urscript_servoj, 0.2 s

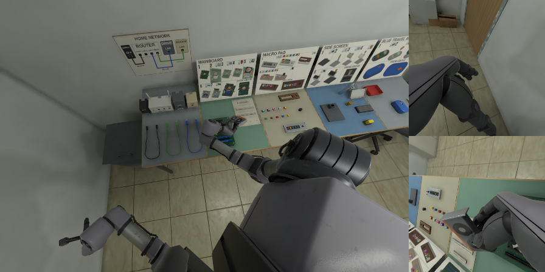R joints -6 5 89 -37 -108 -117, 263 -467 172, -2 -96 -27, -62 22 -75, 8, tips 15 33 124, 21 57 126, 5 57 125, -12 43 56, -28 40 51. L joints 5 2 94 -35 -81 149, 500 404 216, 75 17 -64, 52 -75 41, 96, tips 15 12 123, 26 -105 124, 5 -106 125, -16 -106 122, -40 -102 103. Torso joints 638. Base. Camera 193 -45 925, 21 -29 -93, -81 -59 0
servoj([-0.1020, 0.0834, 1.5607, -0.6521, -1.8901, -2.0479]) # right
rq_move(232) # right
set_thumb([0.015, 0.033, 0.124]) # right
set_index([0.021, 0.057, 0.126]) # right
set_middle([0.005, 0.057, 0.125]) # right
set_ring([-0.012, 0.043, 0.056]) # right
set_little([-0.028, 0.040, 0.051]) # right
servoj([0.0850, 0.0280, 1.6401, -0.6079, -1.4096, 2.6003]) # left
rq_move(0) # left
set_thumb([0.015, 0.012, 0.123]) # left
set_index([0.026, -0.105, 0.124]) # left
set_middle([0.005, -0.106, 0.125]) # left
set_ring([-0.016, -0.106, 0.122]) # left
set_little([-0.040, -0.102, 0.103]) # left
set_torso([0.638])
set_base([0.000, 0.000, 0.0000])

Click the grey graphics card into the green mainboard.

servoj([-0.0323, 0.1152, 1.5590, -0.5365, -1.8970, -1.8034]) # right
rq_move(255) # right
set_thumb([0.021, 0.073, 0.103]) # right
set_index([0.019, 0.034, 0.115]) # right
set_middle([0.005, 0.039, 0.115]) # right
set_little([-0.027, 0.040, 0.051]) # right
